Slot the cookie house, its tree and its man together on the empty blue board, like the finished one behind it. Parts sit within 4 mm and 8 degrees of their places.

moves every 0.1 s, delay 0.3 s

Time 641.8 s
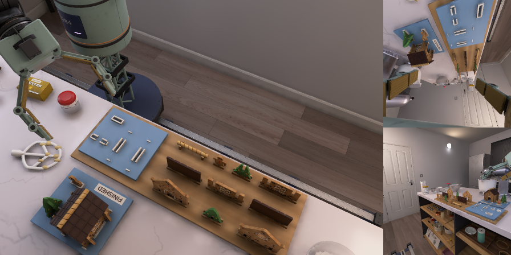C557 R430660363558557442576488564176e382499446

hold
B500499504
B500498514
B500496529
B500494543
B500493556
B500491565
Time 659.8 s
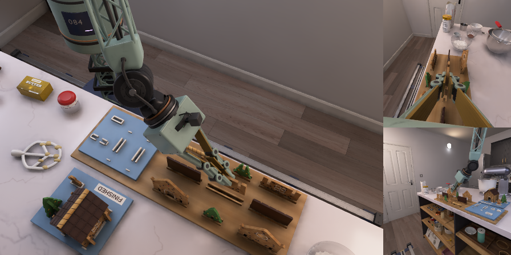C557 R518689336562571466450502414006e436533428

R479489510501515501500
R481492509501514502500
R483494509501514502500
R483496510500513501500
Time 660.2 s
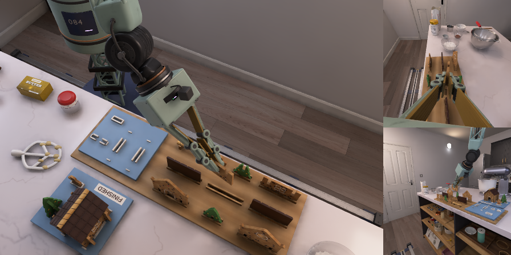C557 R510676341553571455433503426006e434519440

R482498509500513501500
R482498508501513501500
R483497509501513502500
R482499509501514502500
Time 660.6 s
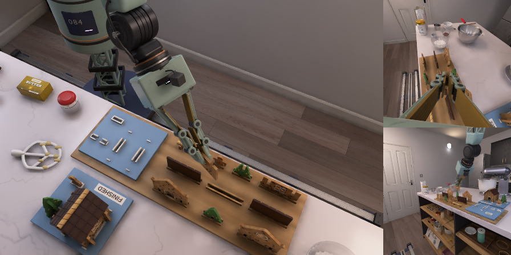C557 R502673345543572446420503440006e435513447

R481500509501515502500
R480500509500515501500
R478501511500516502500
R476502511501517502500
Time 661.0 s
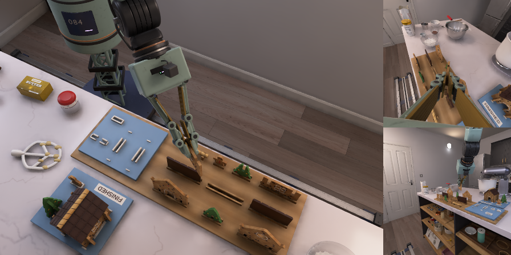C557 R495673349532573440410503456006e437510452

R475504513501519502500
R474505513501520502500
R473506514501520502500
R473507514501520502500
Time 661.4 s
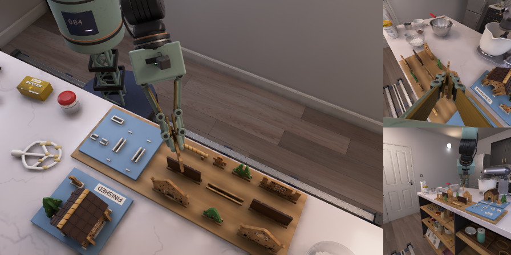C557 R486672353518574435403503477006e439507457

R473509514501520502500
R473512514501521502500
R473515514501520502500
R475519513501519502500
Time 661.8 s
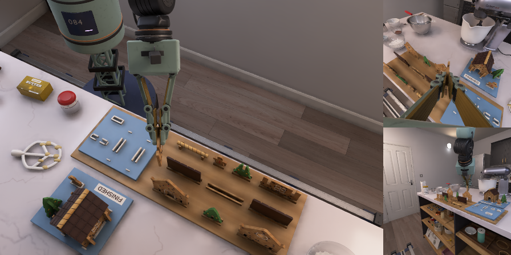C557 R475674358500574433400503503006e443507460

R477523511500518502500
R480527509500516502500
R485531508501512502500
R490532505501508502500
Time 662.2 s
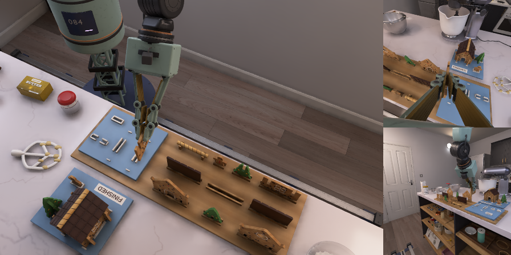C557 R464680364482575437405502530006e448510459

R494530503500505501500
R498523502
R499514501
R500506500
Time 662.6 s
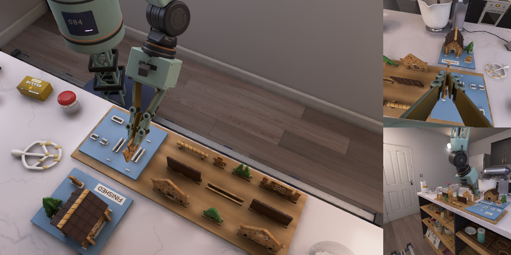C557 R457692367470575442411500546006e455519453

hold
R500500500
hold
hold
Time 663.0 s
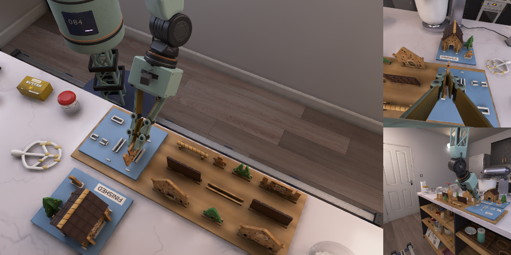C557 R457699368468575442412500548006e458525450

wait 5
R501500499
R501500498
R502500498
R501500498
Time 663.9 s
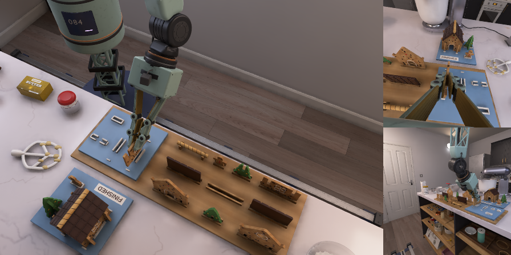C557 R457699368468575442412500548006e458525450

R501501499
R500503500
R500505500
R500505500
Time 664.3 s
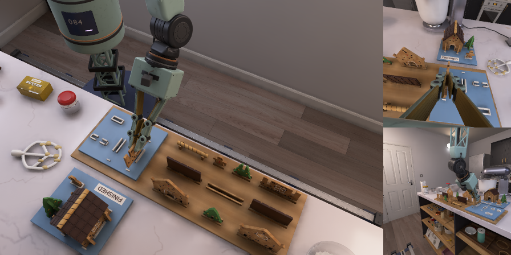C557 R457699367468575442412500548006e458525449

R500505500
R499505500
R499503499
R499503498
